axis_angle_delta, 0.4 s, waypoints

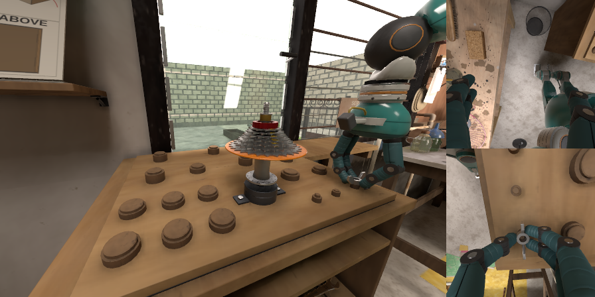R 289 -424 37, 1 0 -100, 99 -15 1, 11, tips 0 -13 145, 12 14 147, -12 14 147. L 301 367 361, 0 0 -100, 0 -100 0, 126, tips 0 75 145, 12 -74 147, -12 -74 147. Base. Head -30 16. Camera 180 -47 180, 83 -48 -27, -50 -87 0

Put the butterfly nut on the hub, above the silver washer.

right position: 0.0 0.0 0.7; gripper: 0.0; thumb: 0.0 0.5 -0.2; index: 0.0 -0.5 -0.2; middle: 0.0 -0.3 -0.1
base: 0.0 0.0 0.0
